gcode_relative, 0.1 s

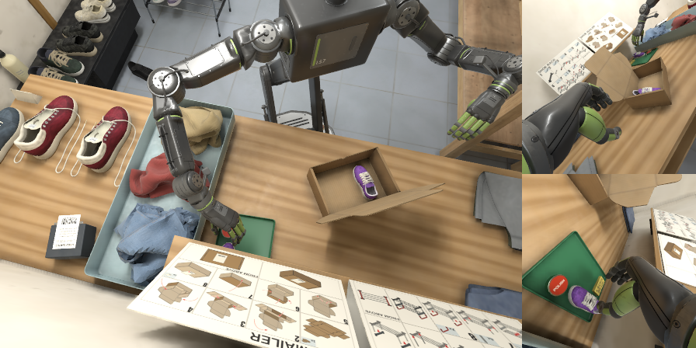R 513 -492 141, 47 -23 -85, 45 89 1, 50, tips 15 14 124, 21 79 126, 4 80 125, -13 80 122, -28 82 110. L 422 306 233, 20 -35 -91, -45 79 -41, 49, tips 15 -15 124, 21 -79 125, 4 -79 125, -12 -80 122, -27 -81 109. Base. Camera 685 -418 1078, -33 9 -94, 29 96 -1

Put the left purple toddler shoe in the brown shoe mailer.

T1 G91 G1 X5.9 Y-2.9 Z-9.1 A0.0 B0.0 C0.3 S65.5
T1 M100 (little) 0.5 -1.0 0.0
T2 G91 G1 X-0.3 Y0.0 Z0.1 A0.0 B0.0 C0.0 S49.4
